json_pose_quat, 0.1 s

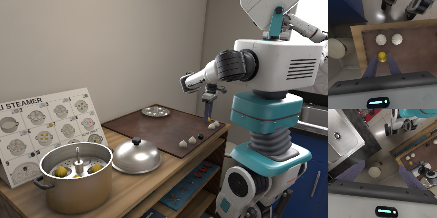R 300 -351 396, 0 0 -100, 34 94 0, 128. L 464 -81 40, 0 0 -100, -45 89 0, 35. Base. Camera -519 868 558, 80 -51 -33, -52 -85 5
{"right": {"position": [0.300, -0.351, 0.396], "rotation": [0.001, -0.172, -0.985, 0.000], "gripper": 0.128}, "left": {"position": [0.464, -0.081, 0.040], "rotation": [0.002, -0.229, 0.973, 0.001], "gripper": 0.035}, "base": [0.000, 0.000, 0.000]}

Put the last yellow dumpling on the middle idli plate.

{"right": {"position": [0.300, -0.350, 0.396]}, "left": {"position": [0.459, -0.062, 0.063], "rotation": [0.001, -0.230, 0.973, 0.001], "gripper": 0.032}}
